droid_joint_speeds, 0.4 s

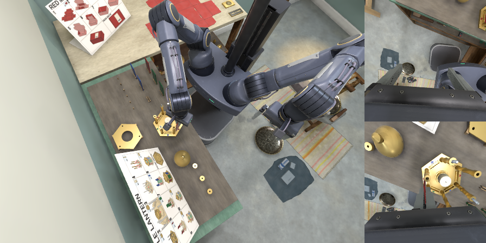R joints -20 47 26 82 -36 72 42, 456 50 136, 0 0 -100, 25 -97 0, 3. L joints -26 -20 -21 103 -27 97 3, 266 342 304, 0 0 -100, 0 -100 0, 110. Torso joints 477. Base. Camera 662 223 908, -27 -20 -94, -70 71 5

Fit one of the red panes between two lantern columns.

[0.02, 0.00, 0.00, 0.01, 0.00, -0.01, -0.03, 0.96, 0.00, 0.00, 0.00, 0.00, 0.00, 0.00, 0.00, 0.00, 0.000, 0.000, 0.000, 0.000]
